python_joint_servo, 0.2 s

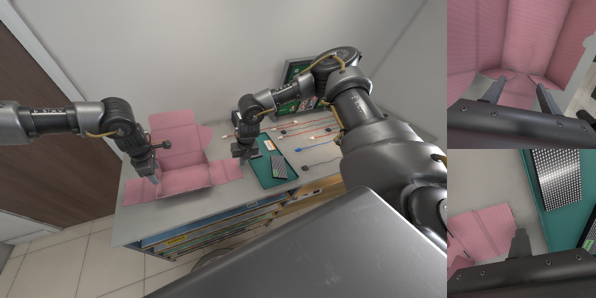R joints 99 36 -123 113 -61 -2 -5, 462 -272 37, -1 1 -100, -21 -98 -1, 0. L joints 102 11 -116 97 -65 8 77, 518 97 89, 2 0 -100, -99 14 -2, 64. Torso joints 753. Base. Camera 118 -31 606, 60 -25 -75, -39 -92 0
right.servo_j([1.735, 0.632, -2.155, 1.964, -1.063, -0.040, -0.080])
right.gripper.move(0.000)
left.servo_j([1.775, 0.190, -2.017, 1.685, -1.140, 0.142, 1.342])
left.gripper.move(0.064)
torso.move(0.753)
base.move(0.000, 0.000, 0.000)

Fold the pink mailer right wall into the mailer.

right.servo_j([1.705, 0.631, -2.167, 1.937, -1.052, -0.066, -0.175])
left.servo_j([1.753, 0.183, -2.032, 1.656, -1.133, 0.146, 1.321])
left.gripper.move(0.066)
torso.move(0.751)
